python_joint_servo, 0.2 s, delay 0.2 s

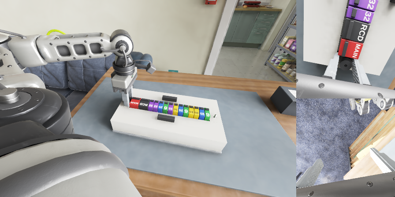R joints 10 121 17 112 -51 101 -153, 298 -359 300, 0 0 -100, 0 100 0, 110. L joints 78 98 -77 127 -88 91 -26, 290 398 86, -1 0 -100, -81 -58 0, 30. Torso joints 378. Base. Head 49 40. Camera 96 63 411, 51 58 -64, 75 -66 0
right.servo_j([0.170, 2.117, 0.291, 1.948, -0.883, 1.759, -2.662])
right.gripper.move(0.110)
left.servo_j([1.370, 1.710, -1.340, 2.209, -1.529, 1.585, -0.449])
left.gripper.move(0.030)
torso.move(0.378)
base.move(0.000, 0.000, 0.000)
head.move(0.850, 0.699)

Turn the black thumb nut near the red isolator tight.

right.servo_j([0.171, 2.114, 0.288, 1.948, -0.886, 1.759, -2.664])
left.servo_j([1.449, 1.779, -1.416, 2.234, -1.527, 1.588, -0.494])
head.move(0.848, 0.699)
